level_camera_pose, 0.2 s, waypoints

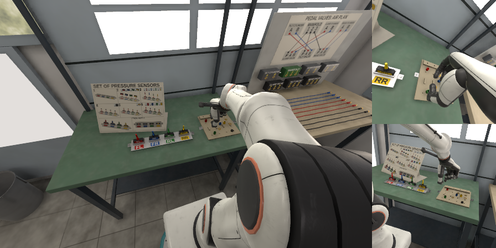R 153 521 557, -3 100 1, 4 -1 100, 10, tips 24 45 155, 25 89 157, 9 62 105, -14 57 94, -31 56 84. Base. Camera 1492, 0 70 72, 100 0 0
R538630389497600501504499600010t500500500i500500500m500500500r500500500l500500500 B500500500

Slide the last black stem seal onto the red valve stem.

R547634391498600501496499600009m500500499r500501500l500500499
